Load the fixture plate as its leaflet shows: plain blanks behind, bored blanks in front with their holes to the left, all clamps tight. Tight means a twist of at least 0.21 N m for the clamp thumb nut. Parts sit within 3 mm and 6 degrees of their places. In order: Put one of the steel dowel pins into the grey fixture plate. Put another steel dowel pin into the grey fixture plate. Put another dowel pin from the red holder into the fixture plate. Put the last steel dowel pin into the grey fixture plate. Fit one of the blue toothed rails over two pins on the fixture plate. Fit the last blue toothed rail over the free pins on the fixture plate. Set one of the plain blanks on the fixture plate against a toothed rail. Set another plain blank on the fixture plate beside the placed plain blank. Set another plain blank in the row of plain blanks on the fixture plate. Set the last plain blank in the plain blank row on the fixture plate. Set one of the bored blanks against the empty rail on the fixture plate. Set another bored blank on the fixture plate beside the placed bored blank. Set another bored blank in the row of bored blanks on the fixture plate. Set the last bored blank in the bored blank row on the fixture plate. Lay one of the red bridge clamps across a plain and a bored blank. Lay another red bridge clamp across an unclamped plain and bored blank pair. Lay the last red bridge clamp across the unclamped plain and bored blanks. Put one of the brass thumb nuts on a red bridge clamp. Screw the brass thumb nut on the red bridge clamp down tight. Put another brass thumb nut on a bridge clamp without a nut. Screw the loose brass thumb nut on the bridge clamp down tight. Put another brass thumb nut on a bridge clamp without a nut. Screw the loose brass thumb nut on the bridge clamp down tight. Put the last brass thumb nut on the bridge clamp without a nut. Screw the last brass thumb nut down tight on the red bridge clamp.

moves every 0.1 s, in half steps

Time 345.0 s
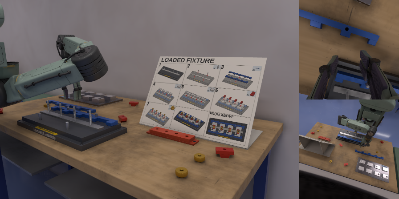C513 R408557524499600499596500473052e452514448

R462504575502406499500e508500598
R462504575502408500500e505516604
R461506577502406500500e494498597
R463510571502410500500e489494584
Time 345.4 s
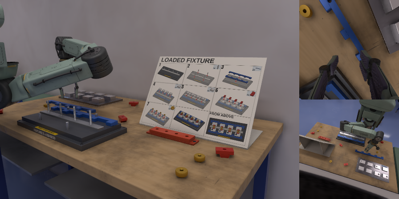C513 R400558541500600499591500541052e453514470

R466514566502416500500e490510580
R476528552500434500500
R487548530500464500500
R495546511502486500500
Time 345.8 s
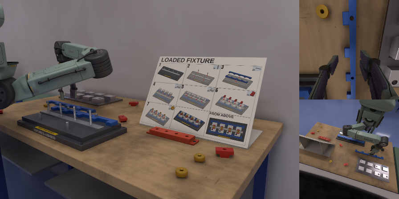C513 R394564552500600499562501578052e451518484

R500524502
hold
hold
R502510500
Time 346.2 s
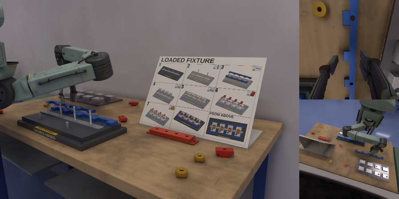C513 R394567552500600500561500579052e452520484

R503518503
R501522502
R500520500500500500486
R500514500
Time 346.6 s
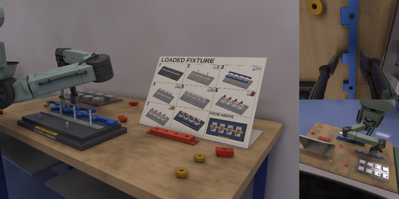C513 R394571552500600500561500579052e452522484

R502508500
hold
hold
R498500500500500500462
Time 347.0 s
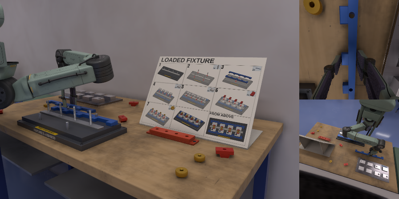C513 R394573552500600500561500579038e452522484

hold
R500500500
hold
R500498500
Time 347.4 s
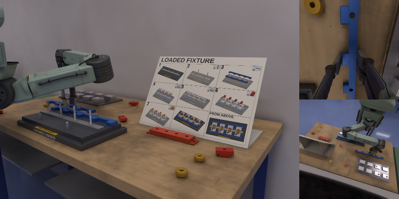C513 R394573552500600500561500579034e452522484

R500486500
R500470500
R500452500
R500444500
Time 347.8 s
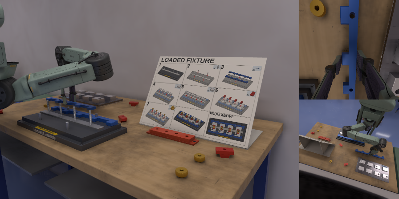C513 R394567552500600500561500579034e452520484

R500464500
R500486500
hold
hold
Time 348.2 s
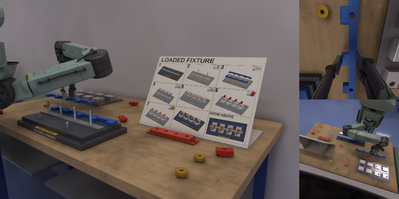C513 R394563552500600500561500579034e451517484

R512484493500526498500
R524468483500550498500
R530460476502562500500
R528462476500562500500
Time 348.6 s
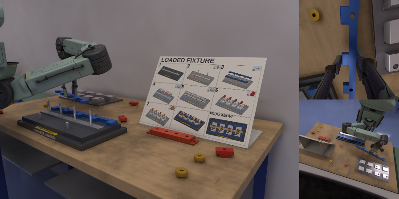C513 R398557549500600500582499557034e451512477

R526464477500560500500
R524462477500560500500
R524464475500562500500
R522466474500562500500
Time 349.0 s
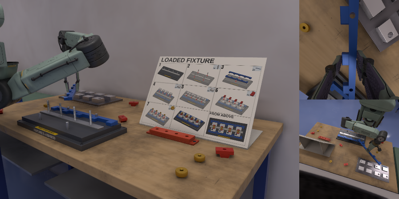C513 R403551545500600500598500520034e449504467

R523472472500562500500
R521478472500562500500e498494465
R519486472500562500500e505510470
R519492470498562500500e498498465
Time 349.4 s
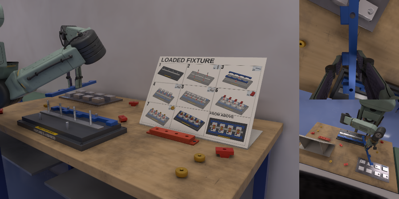C513 R408545538500600501594500467034e448502459

R517492469498562501500e492486457
R516492469500562500500e498502465
R514494468500562500500e498504463
R514494468500560500500e488488456
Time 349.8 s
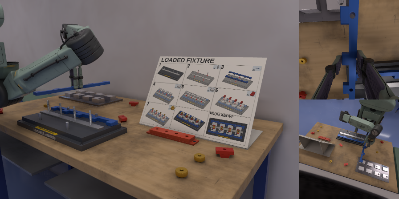C513 R412544532500600500570500428034e447501450

R512492466500562500500e490492456
R510492465500562500500e497506462
R509494463498562500500e489498458
R507494463498562500500e480486454
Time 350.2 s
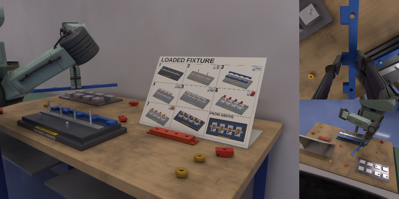C513 R414543524500600500529500404034e445500441

R507494463500562500500e489502460
R506494466500556500500e492504463
R503496480500534502500
hold
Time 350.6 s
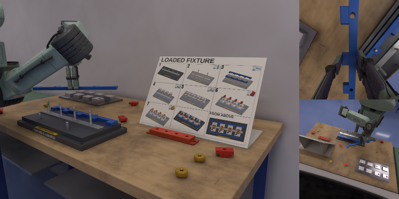C513 R415543517500600500491500400034e442499433

R500498500
hold
B500501499
B497502493
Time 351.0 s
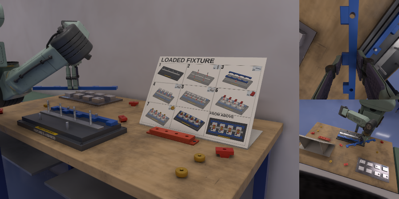C513 R415543517500600500491500400034e442499433

B492505482
B487510468
B482514455
B477517444
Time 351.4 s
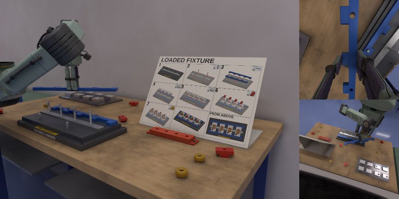C513 R417543509500600500482500402034e437499422

B474520436
B472522430
B471523427
B471523427
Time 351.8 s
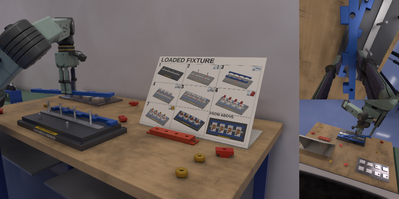C513 R419543487500600500463500407034e421500398

B471523427
B472522431
B475519440
R500500500498500500500 B479516448
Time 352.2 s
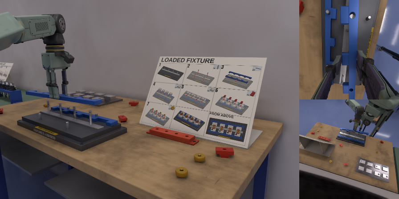C513 R415542465500600500445500417034e400500378

R500498500 B484512460
B489508472
B494505485
hold
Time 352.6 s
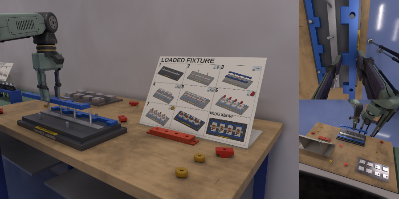C513 R413542456500600500438500422034e389499371

hold
hold
hold
hold
hold
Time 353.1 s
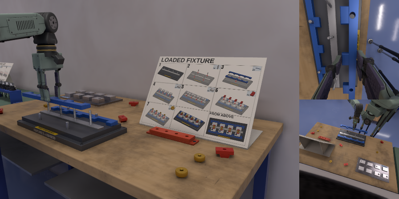C513 R413542456500600500438500422034e390499371

R500534500
R498566500
R498564500
R500534500
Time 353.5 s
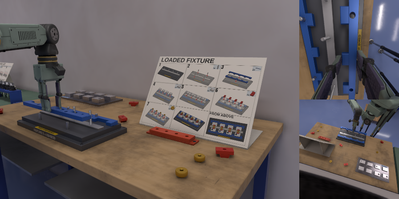C513 R413553456500600499438499422034e390502370

R500514500
hold
hold
hold
R500502500
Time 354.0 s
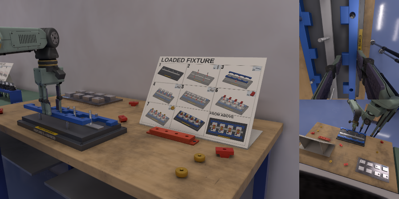C513 R413555456500600500438500422034e391503370

R500508498
R500516498
R500522500
R498526501
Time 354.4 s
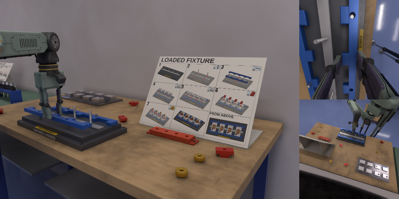C513 R413559456500600500438500422034e391504369

R500528500
R500522500
R500514500502500500500
R500506500
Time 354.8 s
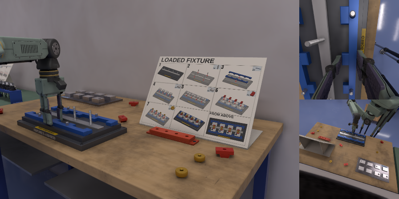C513 R413564456500600500438500422034e391506369

hold
hold
R500500500500500500514
hold
hold
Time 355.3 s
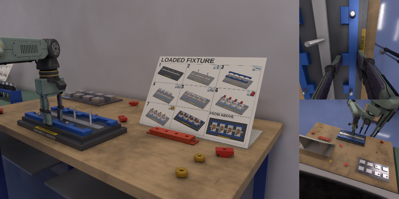C513 R413564456500600500438500422038e391506368

hold
hold
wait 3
R500498500
R500494500
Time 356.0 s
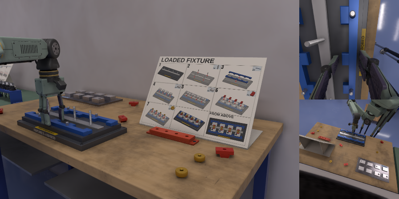C513 R413564456500600500438500422048e391506368

R499474504500498500500e503496505
R500442510500496500500e505482514
R499426529500490500526e516470528
R500432553500482500500
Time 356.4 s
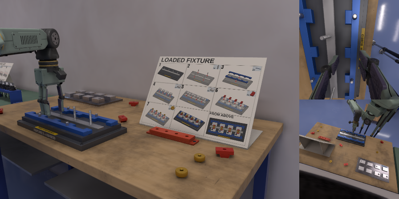C513 R413555458500600500439500420048e393503371

R499454582500472500500e573490575
R500480605500462500500e596508598
R499498619500458500500e592506614
R500502625500456500500
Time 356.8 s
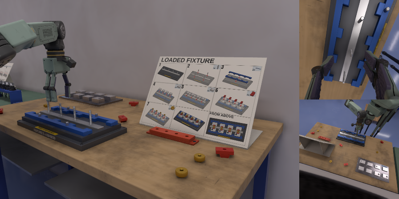C513 R413547479500600500463500407074e410502391

R498504625500456500500
R500508625500456498500
R500512625502456499500
R500512625502456499500e534514625
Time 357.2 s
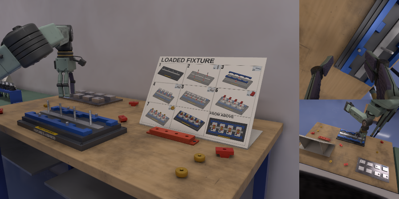C513 R413549506500600499494499400074e420500417

R500510625502456500500
R498512625502456500500
R500512625502456499500
R500512623502456499500
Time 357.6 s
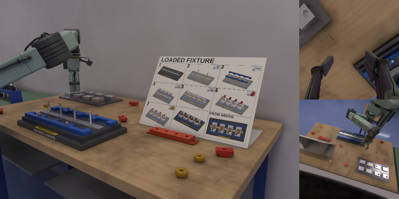C513 R412551532499600499526499403074e424504444

R500512623502456499500
R500512623502456499500
R500512623502458499500
R500512625502456499500
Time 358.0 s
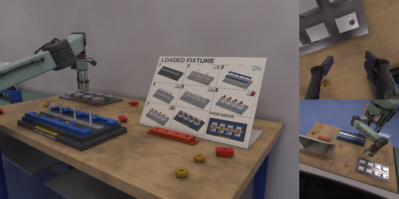C513 R412553558499600499555499416074e419508470

R499514617502458499500
R500518607502462499500
R502530581505472497500
R501548548505484497500
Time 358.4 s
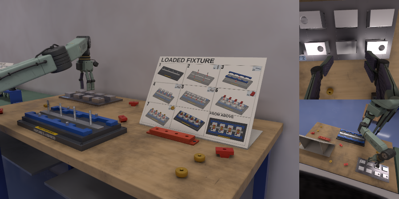C513 R412557580499600499575500434074e408513492

R504548519
R505526505
hold
R502498500500500500500
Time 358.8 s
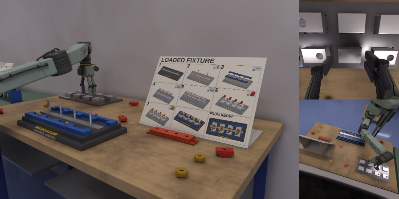C513 R412563582500600500577500436074e408516493

hold
hold
hold
R502514499
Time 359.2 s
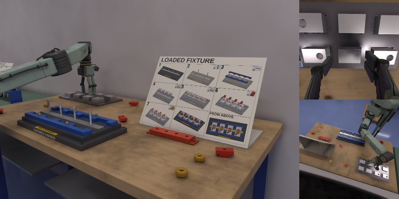C513 R412563582500600500577500436074e407516494

R504526499
R504528501
R500520500500500500489
R498514500
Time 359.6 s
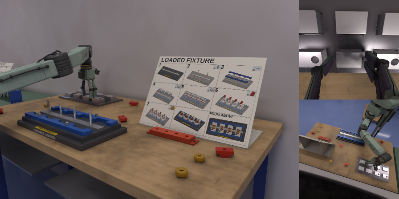C513 R413568582500600500577500436072e408519493

R500508500
hold
R500500500500500500460
R500500500500500500460
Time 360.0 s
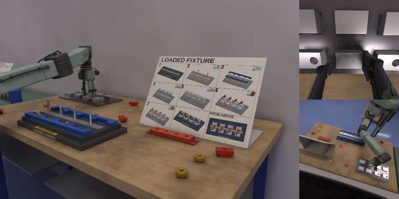C513 R413569582500600500577500436060e409519493

R500500500500500500460
R500500500500500498490
R500498500500500498490
R500486500500500500490
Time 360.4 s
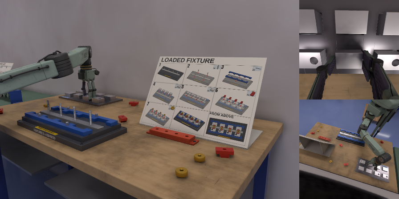C513 R413569582500600500577499436059e409519493

R500470500
R500450500
R500442500
R500458500
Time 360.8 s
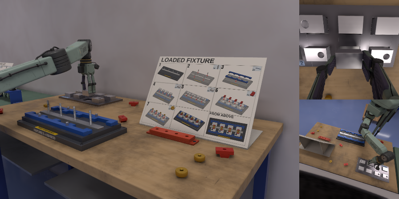C513 R413559582500600500577500436059e407515494

R500482500
hold
hold
R506494466500474500500
R514488429500444500500
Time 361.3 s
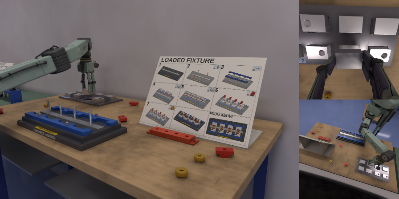C513 R413558582500600500578500437059e408514492

R524482399502424500500
R524480389500414502500
R523480382498408501500
R524480380498406501500
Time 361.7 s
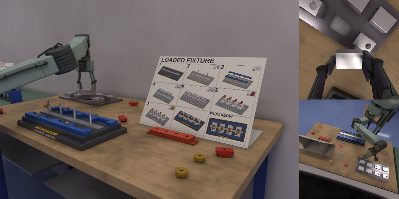C513 R418554558501600501600499498059e421512469

R526480379498404501500
R526480381498406501500
R526480379498406501500e517492385
R524480378498406501500e506486384
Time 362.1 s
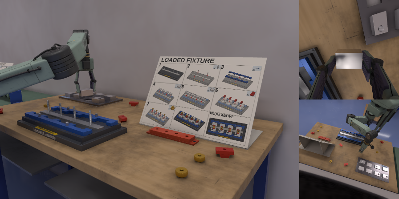C513 R423550533500600501578499562059e427513445

R524478380498406500500e496482384
R524480380498406500500e491492387
R526480381498406501500e483492387
R525482383498408501500e477496394
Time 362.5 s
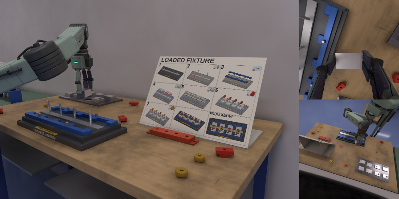C513 R428546507500600501521499598059e425510420

R523480382498408500500e468492392
R524480380498406500500e457484393
R523480382498408501500e453490401
R525482385498410501500e454502407
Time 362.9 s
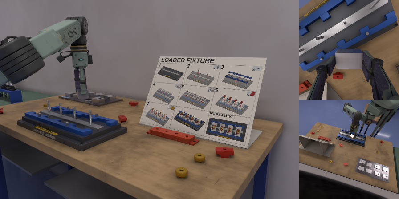C513 R433542483500600500455500589059e417509398

R520496404498426500500e462510427
R514514431498446500500e466504445
R507538461498468500500e478510462
R502552484e493522478
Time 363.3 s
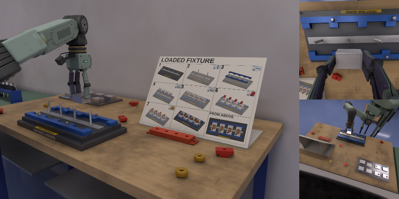C513 R436545467500600500422500563059e410511385

R501548496500496500500e501524488
R500530498
R500514500
hold
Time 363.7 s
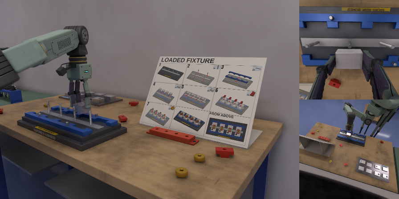C513 R436553466500600500421500562059e410515383

hold
hold
R498510500500502500500
R498520501
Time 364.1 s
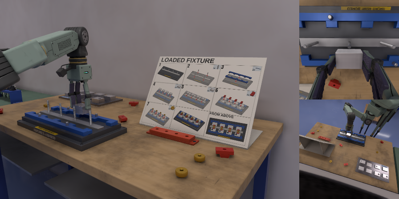C513 R436554467500600500422500562059e411515383

R500528502
R500528500
R500524500
R500518500
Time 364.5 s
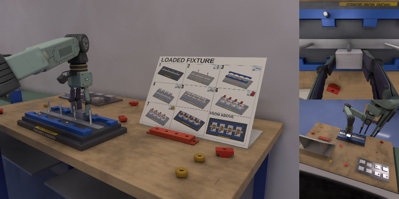C513 R436560467500600500422500562059e411518382

R500510500
hold
hold
R500500500500500500515
R500500500500500500512
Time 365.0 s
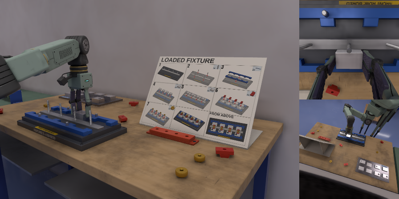C513 R436561467500600500422500562059e411519382

hold
hold
hold
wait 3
R500498500
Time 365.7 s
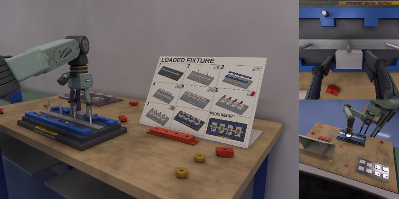C513 R436561467500600500422500562072e411519382

R500494500
R500488502
R503470507
R509454516500502500505
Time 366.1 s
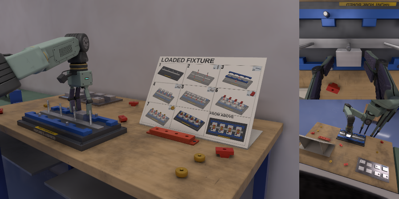C513 R436558467500600500422500562072e411517383

R523462544500504500500
R535482572500508500500
R544498594500510500500
R550504604500510500497
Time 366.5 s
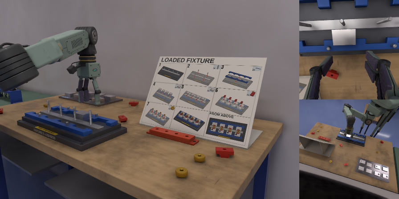C513 R442552478500600500424500566077e418513397

R553506607500512500500
R553506607500512498500
R552506611500512498500
R551506608501510496500
